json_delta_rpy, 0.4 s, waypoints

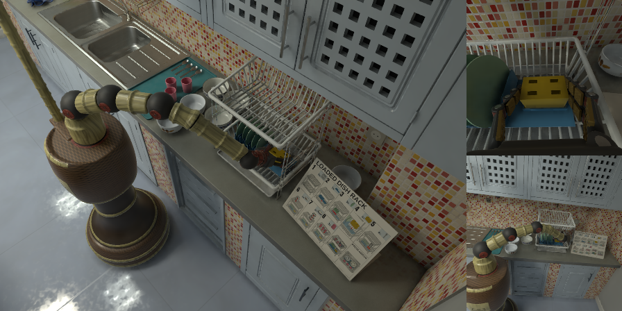R 627 -705 101, 80 0 -60, 0 -100 0, 91. Base. Camera -260 -1282 1424, 43 44 -79, 71 -70 0

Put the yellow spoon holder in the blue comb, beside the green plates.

{"arm": {"position": {"x": -0.3, "y": 1.2, "z": -3.7}, "rotation": {"roll": 0.1, "pitch": -0.6, "yaw": 0.0}, "grip": 0.79}, "base": {"forward": 0.0, "left": 0.5, "turn_left": 0.0}}
